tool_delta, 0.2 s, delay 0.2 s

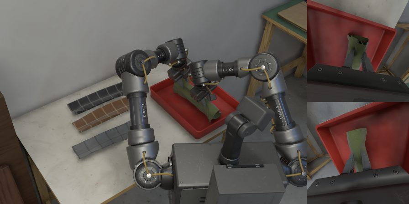R 270 1134 1200, 26 95 20, -75 33 -57, 21. L 179 1129 1317, 26 95 20, 76 -32 57, 24. Base. Camera 1212, 2 69 72, 100 -3 0

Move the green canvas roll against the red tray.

R500519498500500500497 L500481497500500500498 B500500500
